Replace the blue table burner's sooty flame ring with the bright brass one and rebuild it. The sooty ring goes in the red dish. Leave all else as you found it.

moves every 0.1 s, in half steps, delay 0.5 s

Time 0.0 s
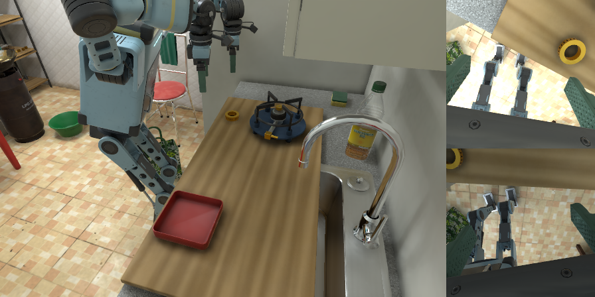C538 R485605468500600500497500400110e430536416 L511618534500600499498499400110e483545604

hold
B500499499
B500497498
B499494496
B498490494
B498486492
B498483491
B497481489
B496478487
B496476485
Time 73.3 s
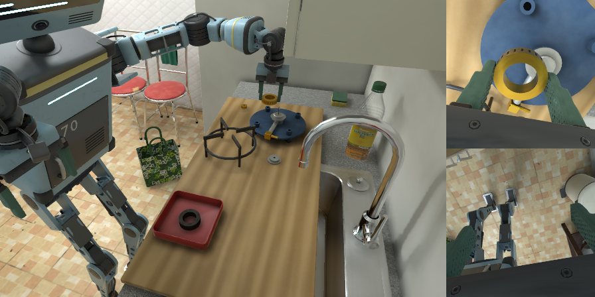C538 R413605348500600500457500410110e341535323 L548631483499600500597501477057e481578521

hold
L500512500
L500524500
L500534502
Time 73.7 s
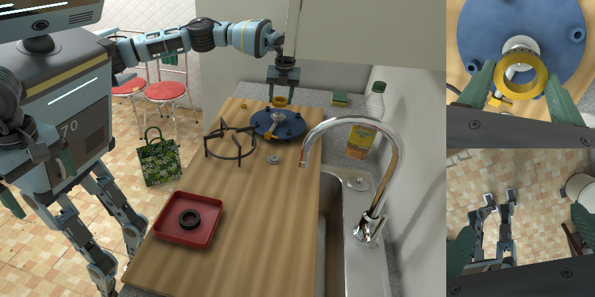C538 R413605348500600500457500410110e341535323 L553631480500600500597500477057e483579513

L500538502
L498542500
L498538500
L500526500
L500514500500500500516
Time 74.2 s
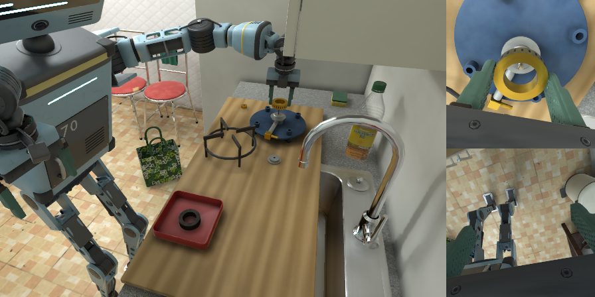C538 R413605348500600500457500410110e341535323 L554636480500600500597500477057e484581514

L500506498
hold
hold
hold
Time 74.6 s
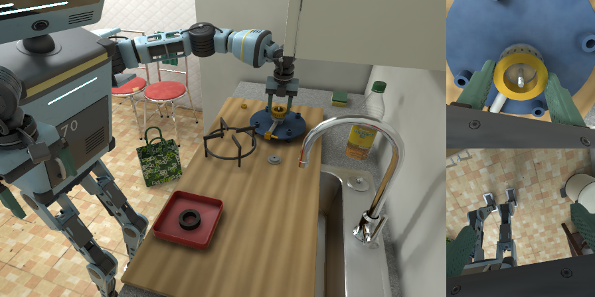C538 R413605348500600500457500410110e341535323 L553644481500600500597500477057e484585514

hold
L500490500
L500480500
L500474500
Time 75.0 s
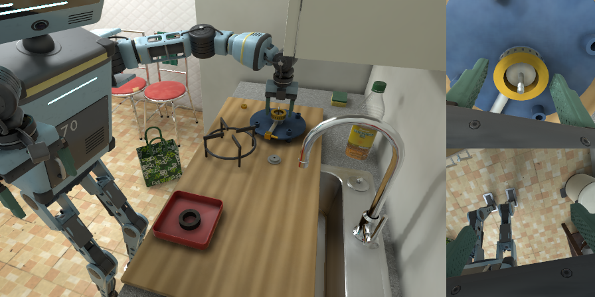C538 R413605348500600500457500410110e341535323 L553645480500600500597500477073e484585514

L500474498500500500475
L498476488
L494482473
L488490443
L485494419
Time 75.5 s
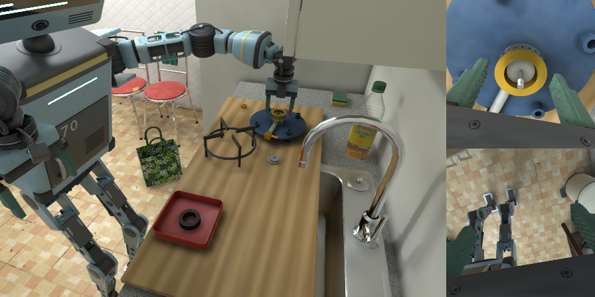C538 R413605348500600500457500410110e341535323 L553642480500600500597500477073e484584514

L481500406
L481506404
L481514404
L478520402
